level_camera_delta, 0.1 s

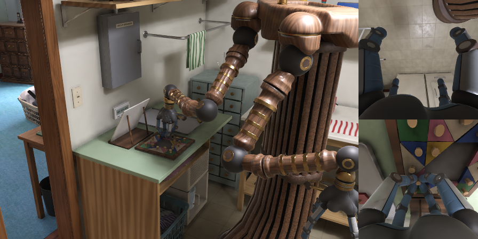R -75 919 1916, -11 99 6, -95 -9 -29, 14, tips 0 -17 178, 17 0 179, 0 16 179, -16 0 179. L 539 822 955, 0 100 0, -23 0 97, 195, tips 0 110 179, 110 0 179, 0 -110 179, -110 0 179. Base. Camera 959, 0 39 92, 100 -1 0

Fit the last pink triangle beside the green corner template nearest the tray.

R500500500500500500508t500495499i505500499m500506499r494500499 L500500500 B500500500
